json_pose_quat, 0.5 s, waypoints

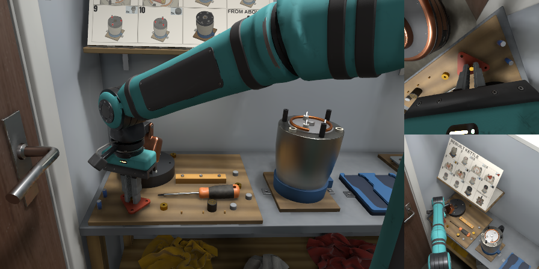R 283 472 37, 0 0 -100, 7 100 0, 10. Base. Camera -226 185 451, 89 22 -41, 25 -97 3
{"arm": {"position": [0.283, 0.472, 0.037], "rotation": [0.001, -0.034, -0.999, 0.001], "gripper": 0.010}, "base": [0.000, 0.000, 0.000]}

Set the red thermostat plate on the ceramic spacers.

{"arm": {"position": [0.332, 0.317, 0.139], "rotation": [0.019, -0.222, -0.975, -0.014], "gripper": 0.007}}
